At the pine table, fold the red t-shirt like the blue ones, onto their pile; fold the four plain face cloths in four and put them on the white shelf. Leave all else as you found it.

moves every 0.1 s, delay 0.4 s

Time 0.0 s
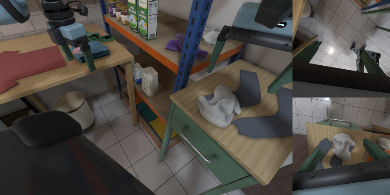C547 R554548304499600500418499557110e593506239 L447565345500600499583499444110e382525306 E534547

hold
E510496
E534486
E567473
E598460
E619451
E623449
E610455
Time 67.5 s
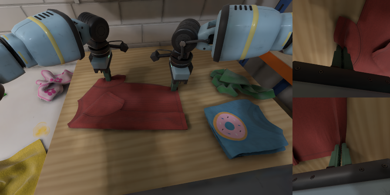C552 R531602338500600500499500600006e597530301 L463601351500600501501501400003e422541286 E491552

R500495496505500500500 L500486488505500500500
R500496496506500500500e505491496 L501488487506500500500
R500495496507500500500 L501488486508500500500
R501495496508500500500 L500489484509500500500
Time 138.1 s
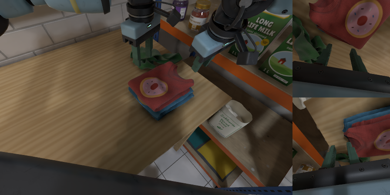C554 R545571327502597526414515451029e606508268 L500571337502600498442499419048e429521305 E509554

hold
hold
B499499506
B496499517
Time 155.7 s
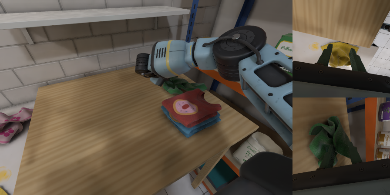C540 R540593392570558542549418530035e558533323 L424573273500600500547500412045e377524212 E474540

R506507504
R505507504500500500488
R503505502
R500503500500500500477
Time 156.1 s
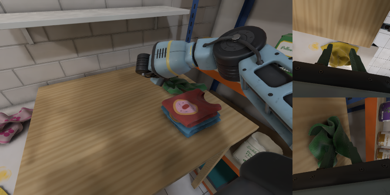C540 R541593392570557542549418530035e558533323 L424573273500600500547500412045e377524212 E474540

R498502499
R498502499500500500488
R499502499
hold
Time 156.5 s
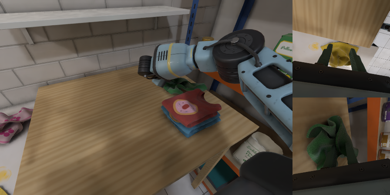C540 R543596394570557542549418530016e559535324 L424573273500600500547500412045e377524212 E474540

hold
hold
hold
hold
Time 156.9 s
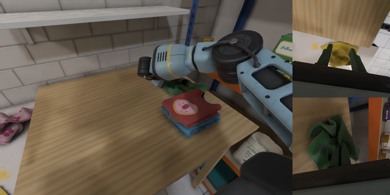C540 R542596393570557542549418530003e558535324 L424573273500600500547500412045e377524212 E474540

hold
R499488499
R499477499
R500471499
R500472499
R500471499
R500471499
R500470498
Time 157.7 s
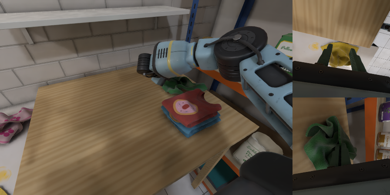C540 R542591393570557542549418529003e559533323 L424573273500600500547500412045e377524212 E474540

R499470498
R499468498499499501500
R498466497498497502500
R499464496498496503500
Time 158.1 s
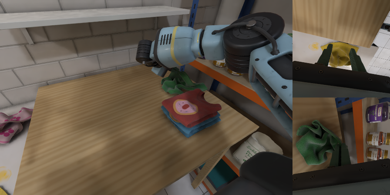C540 R542579393570558542549418530003e561526322 L424573273500600500547500412045e377524212 E474540

R498462496498496504500
R498462496497497504500
R498461495497496503500
R498462493497496503500
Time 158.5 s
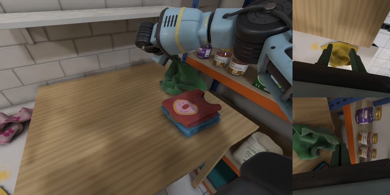C540 R542565391568559543550419532003e563519320 L424573273500600500547500412045e377524212 E474540

R497463492497496504500
R496466492497495505500
R495469491496493505500
R492472489493490505500
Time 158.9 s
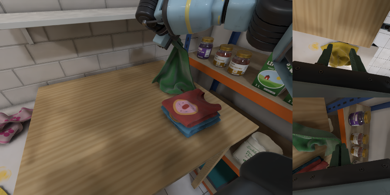C540 R541548390562564544552424538003e566511316 L424573273500600500547500412045e377524212 E474540

R488474487491487506500
R484474483490486507500
R481475480489486506500
R477476478489486506500
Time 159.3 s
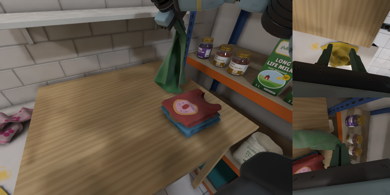C540 R539533386554571546554429546003e569504313 L424573273500600500547500412045e377524212 E474540

R475478476489486507500
R474480474490486507500
R474484473490486507500
R474489473489485507500
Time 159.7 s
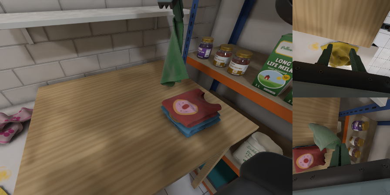C540 R532522379538582544548442566003e570500310 L424573273500600500547500412045e377524212 E474540

R475493474489485507500e495495496
R477497475491486507500
R478499476493487508500
R479500476493486509500
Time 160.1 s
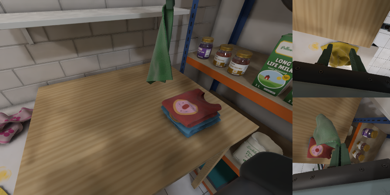C540 R521513368520591537538458583003e567496307 L424573273500600500547500412045e377524212 E474540

R479501477493486510500
R479501477493487510500
R479501477494487509500
R480500476494487509500
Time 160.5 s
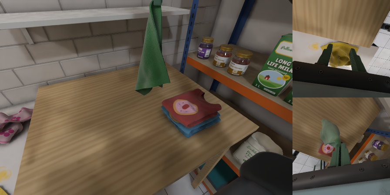C540 R510511357502596527522474594003e566495306 L424573273500600500547500412045e377524212 E474540

R481500477494488509500
R482501478495488508500
R482501478495488508500
R482500478495488508500
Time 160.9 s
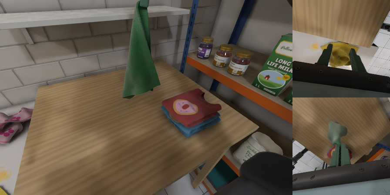C540 R501511346484597516505485599003e569497308 L424573273500600500547500412045e377524212 E474540

R483501479495489507500e500504503
R484501479495490507500
R484501480495490507500
R485501481495490507500
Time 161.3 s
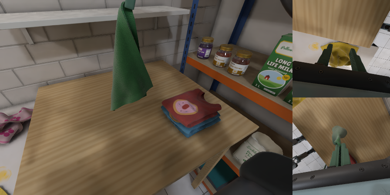C540 R493511337470595505489492599003e570500310 L424573273500600500547500412045e377524212 E474540

R485500481495490507500
R486501480496490507500
R485501480496490507500
R486501481496491506500
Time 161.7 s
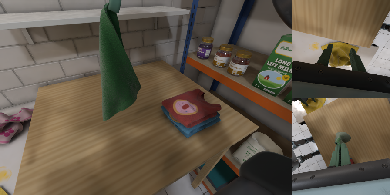C540 R486512328460591492474497596003e570502312 L424574273500600500547500412045e377524212 E474540

R487501483496492505500
R492501489497495504500
hold
R500500500500499500500
